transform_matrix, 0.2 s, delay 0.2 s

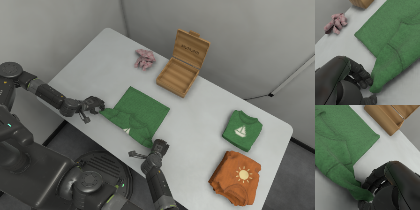R 330 -364 24, 1 0 -100, 100 4 1, 20, tips 15 29 124, 21 64 125, 4 64 125, -12 65 122, -28 66 109. L 409 36 24, 0 0 -100, -94 35 0, 20, tips 15 -29 124, 21 -64 126, 4 -64 125, -13 -65 122, -28 -66 110. Base. Camera 146 -455 1072, 37 17 -91, 39 -92 -1
right matrix: -0.038 0.999 0.009 0.330 0.999 0.038 0.003 -0.364 0.003 0.009 -1.000 0.024; gripper: 0.020; thumb: 0.015 0.029 0.124; index: 0.021 0.064 0.125; middle: 0.004 0.064 0.125; ring: -0.012 0.065 0.122; little: -0.028 0.066 0.109
left matrix: -0.353 -0.936 -0.004 0.409 -0.936 0.353 0.003 0.036 -0.002 0.005 -1.000 0.024; gripper: 0.020; thumb: 0.015 -0.029 0.124; index: 0.021 -0.064 0.126; middle: 0.004 -0.064 0.125; ring: -0.013 -0.065 0.122; little: -0.028 -0.066 0.110
base: 0.000 0.000 0.000

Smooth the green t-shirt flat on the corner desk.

right matrix: -0.038 0.999 0.009 0.330 0.999 0.038 0.003 -0.364 0.003 0.009 -1.000 0.028; gripper: 0.027; thumb: 0.015 0.025 0.124; index: 0.021 0.068 0.125; middle: 0.004 0.068 0.125; ring: -0.012 0.069 0.122; little: -0.028 0.070 0.109
left matrix: -0.353 -0.936 -0.004 0.409 -0.936 0.353 0.003 0.036 -0.002 0.005 -1.000 0.029; gripper: 0.028; thumb: 0.015 -0.026 0.124; index: 0.021 -0.068 0.126; middle: 0.004 -0.068 0.125; ring: -0.013 -0.069 0.122; little: -0.028 -0.070 0.110
